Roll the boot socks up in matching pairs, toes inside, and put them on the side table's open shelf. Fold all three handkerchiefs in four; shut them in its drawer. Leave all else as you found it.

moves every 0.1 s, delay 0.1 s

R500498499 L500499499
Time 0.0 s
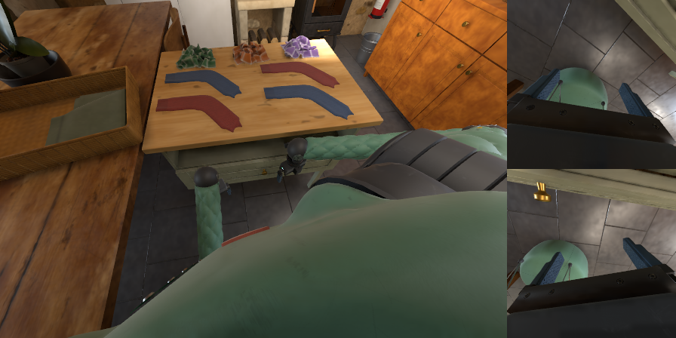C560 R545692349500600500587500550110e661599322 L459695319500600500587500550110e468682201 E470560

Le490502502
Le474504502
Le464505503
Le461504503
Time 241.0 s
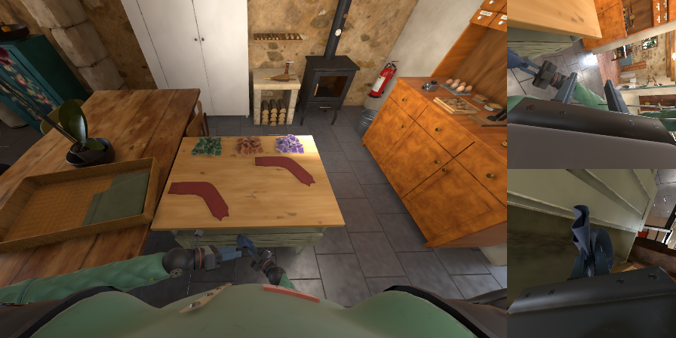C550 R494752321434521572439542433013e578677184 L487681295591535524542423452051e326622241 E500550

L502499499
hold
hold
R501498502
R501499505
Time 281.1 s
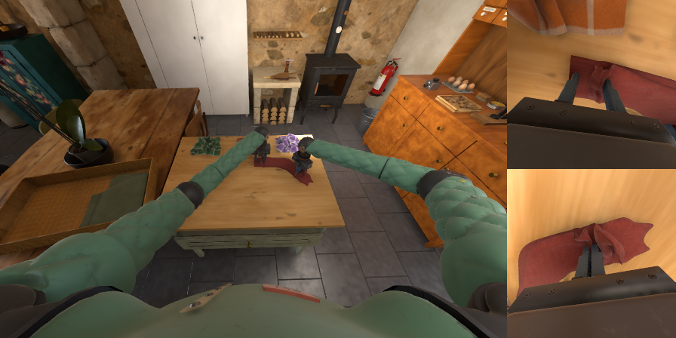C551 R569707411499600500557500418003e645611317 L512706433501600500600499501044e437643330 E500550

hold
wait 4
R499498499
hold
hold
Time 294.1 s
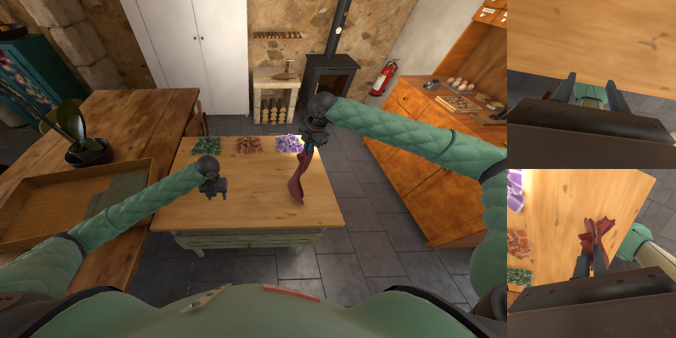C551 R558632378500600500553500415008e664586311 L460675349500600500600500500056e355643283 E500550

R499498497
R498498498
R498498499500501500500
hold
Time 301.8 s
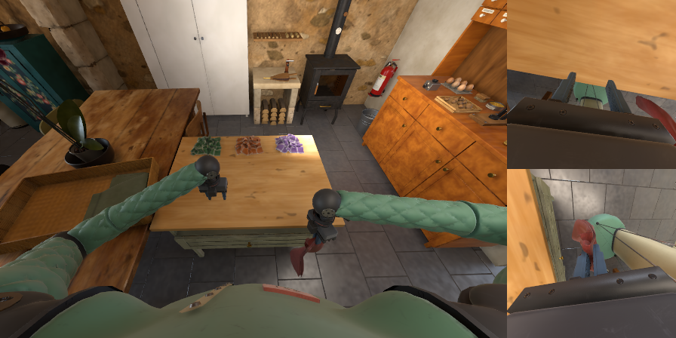C550 R562675302507597477526476406008e677601280 L460675349500600500600500500056e354643284 E500550

R499500499500492502500
R500500499499488503500
R500501497499485503500
R500501497500483504500
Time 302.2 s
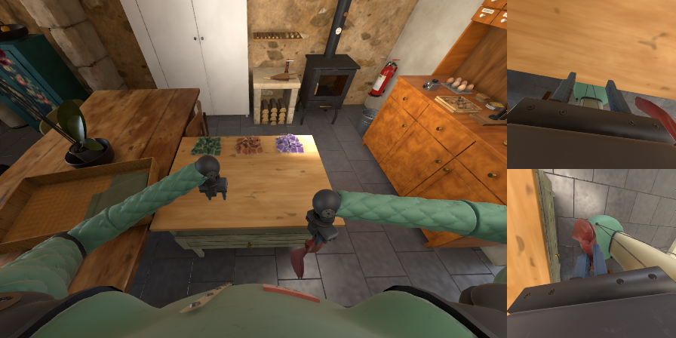C550 R562676302506597478537477410008e678600280 L460675349500600500600500500056e354643284 E500550

R500501498500482504500
R500501498499482504500
R500501498499482504500
R500501498500481504500
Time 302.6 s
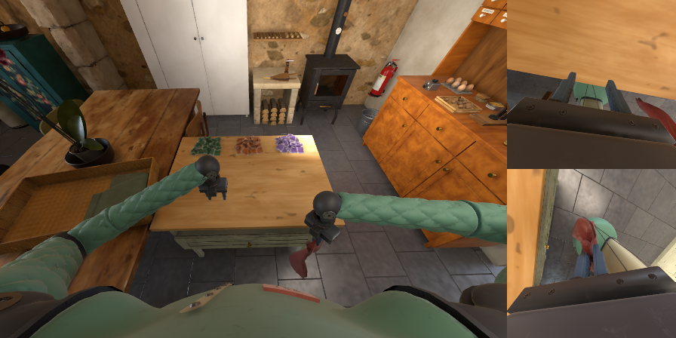C550 R562677301506597479563480425008e678599280 L460675349500600500600500500056e354643284 E500550

R500501499500481505500
R500501498500482504500e500495504
R500501498500481504500
R500501498500481504500
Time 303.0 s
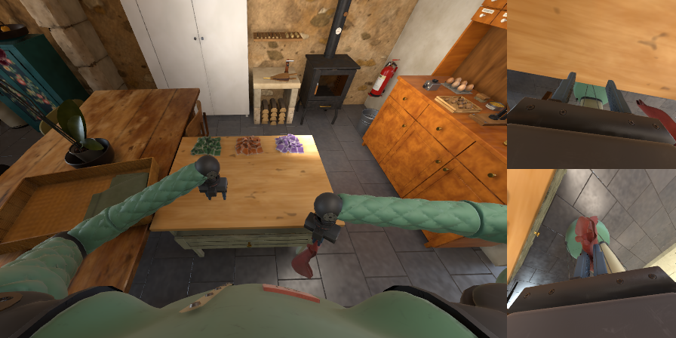C550 R563678301506598480581484443008e678598280 L460675349500600500600500500056e354643284 E500550

R500502498500482504500
R500501498500481504500
R500501498500481503500
R500501498500481503500
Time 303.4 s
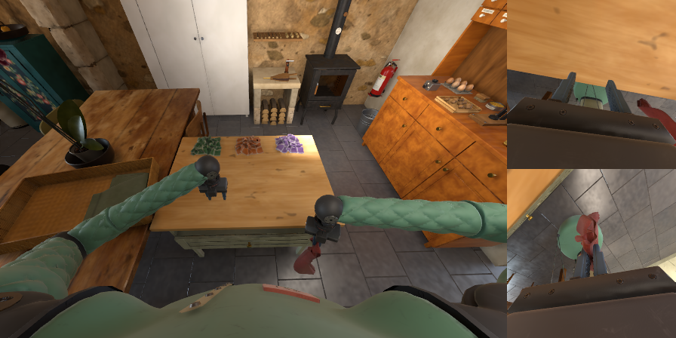C550 R563679300505598482595490471008e679597280 L460675349500600500600500500056e354643284 E500550

R499501498500481504500
R499501498500481504500
R500501498500482503500
R500501498500481503500e499496506
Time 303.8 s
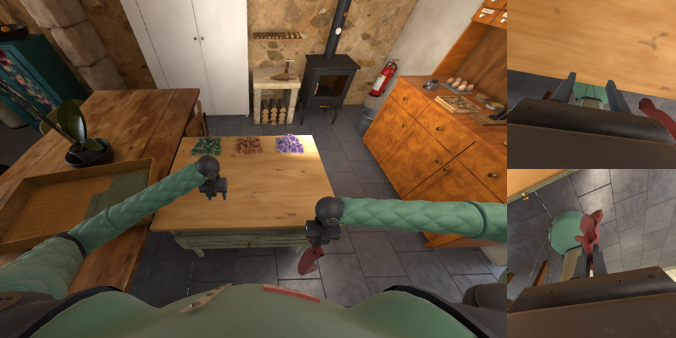C550 R563680300505598483600494495008e679596280 L460675349500600500600500500056e354643284 E500550

R500501498500481503500
R500501498500482503500
R500501498500481503500
R500502498500481503500
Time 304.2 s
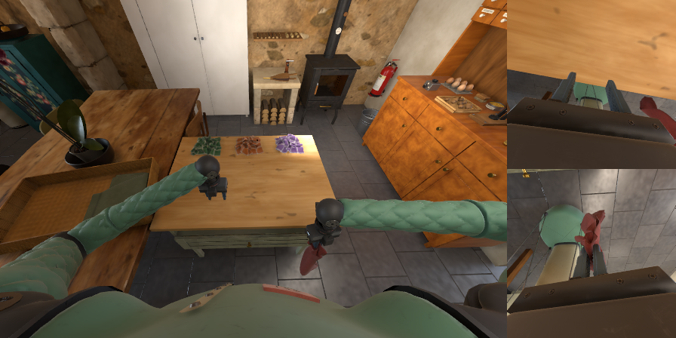C550 R564681299505599484597499523007e679594281 L460675349500600500600500500056e354643284 E500550

R499501498500482503500
R499501498500482503500
R500501498500481503500
R500501498500481503500
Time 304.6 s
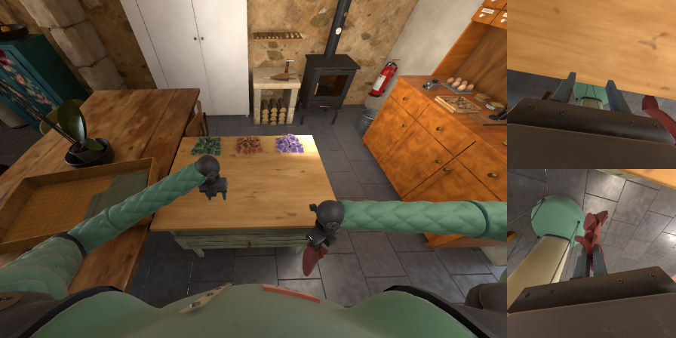C550 R564682299504599485587503549007e679594281 L460675349500600500600500500056e354643284 E500550

R500501498501481503500e499496505
R500501498501481503500
R500501498500481503500
R500501498500482502500
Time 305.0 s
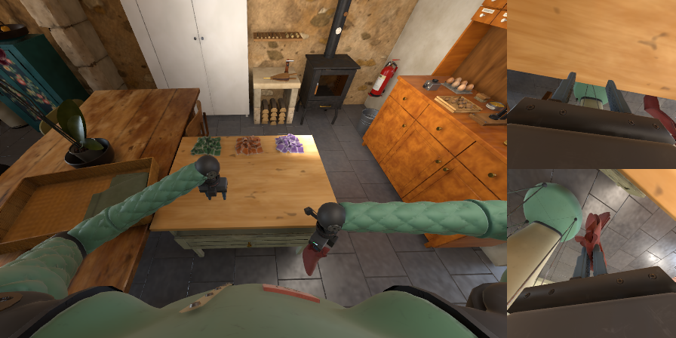C550 R564683298504599487570507572007e680592282 L460675349500600500600500500056e354643284 E500550

R500501498500481502500
R499501498500483502500
R499500499500489501500
hold
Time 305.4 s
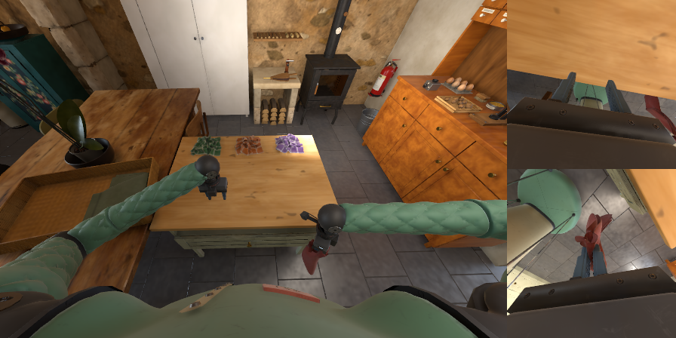C550 R564684298503599488548509587007e680591282 L460675349500600500600500500056e354643284 E500550

hold
hold
R500500498501492501500
R500501498501484502500
